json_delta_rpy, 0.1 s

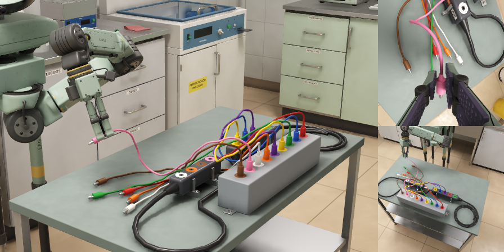R 618 -68 1022, 39 4 -92, 83 -46 33, 14. Base. Camera 1684 -1161 1576, -55 76 -33, 81 59 1

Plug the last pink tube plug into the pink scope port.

{"arm": {"position": {"x": 13.6, "y": 14.3, "z": 7.7}, "rotation": {"roll": 2.4, "pitch": -3.1, "yaw": -1.1}, "grip": 0.00}}
